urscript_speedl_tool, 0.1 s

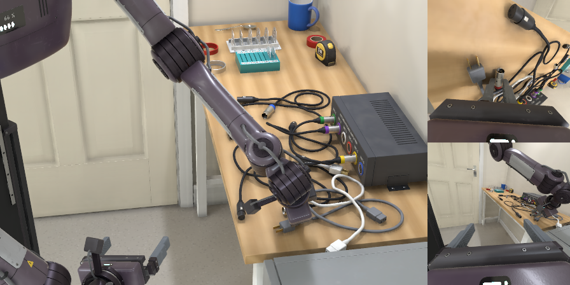R -150 882 997, 28 15 95, 94 -22 -25, 110. L 176 969 1216, 17 77 62, -25 -57 78, 17. Camera 992, 0 55 84, 100 0 0

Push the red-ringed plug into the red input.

speedl(in_tool([-0.003, 0.002, -0.004, 0.00, 0.00, 0.00]), a=5) # right
rq_move(0) # right
speedl(in_tool([0.009, 0.008, -0.006, 0.62, 0.01, -0.24]), a=5) # left
rq_move(220) # left
